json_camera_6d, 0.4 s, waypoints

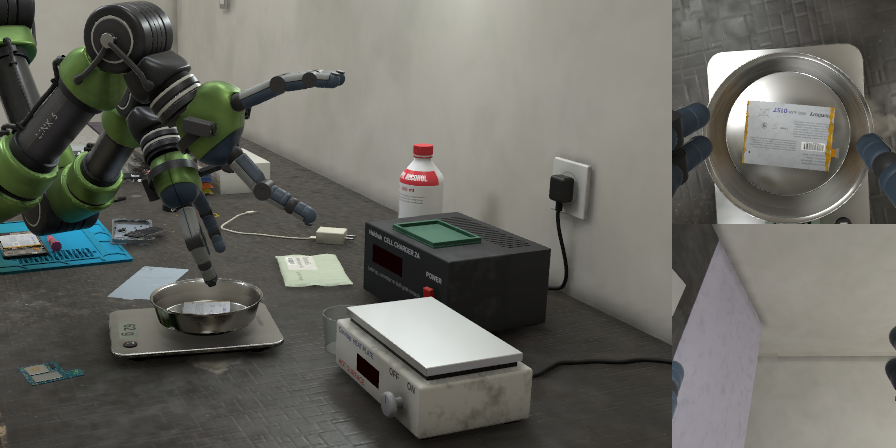R -22 -81 982, 95 24 -18, 18 -94 -28, 126, tips 0 -75 145, 12 74 147, -12 74 147. L -168 46 1239, 32 89 33, 11 31 -94, 93, tips 0 56 146, 12 -54 147, -12 -54 147. Camera 461, 2 -97 -24
{"right": {"position": [-0.022, -0.081, 0.982], "rotation": [0.240, -0.238, 0.941, 0.183, -0.941, -0.285], "gripper": 0.126, "thumb": [0.000, -0.075, 0.145], "index": [0.012, 0.074, 0.147], "middle": [-0.012, 0.074, 0.147]}, "left": {"position": [-0.168, 0.046, 1.239], "rotation": [0.941, -0.338, 0.002, 0.112, 0.308, -0.945], "gripper": 0.093, "thumb": [0.000, 0.056, 0.146], "index": [0.012, -0.054, 0.147], "middle": [-0.012, -0.054, 0.147]}}

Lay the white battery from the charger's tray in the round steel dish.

{"right": {"position": [-0.022, -0.081, 0.982], "rotation": [0.240, -0.238, 0.941, 0.183, -0.941, -0.284], "gripper": 0.126, "thumb": [0.000, -0.074, 0.146], "index": [0.012, 0.074, 0.147], "middle": [-0.012, 0.074, 0.147]}, "left": {"position": [-0.158, -0.012, 1.214], "rotation": [0.942, -0.336, 0.002, 0.112, 0.310, -0.944], "gripper": 0.095, "thumb": [0.000, 0.057, 0.146], "index": [0.012, -0.056, 0.147], "middle": [-0.012, -0.055, 0.147]}}
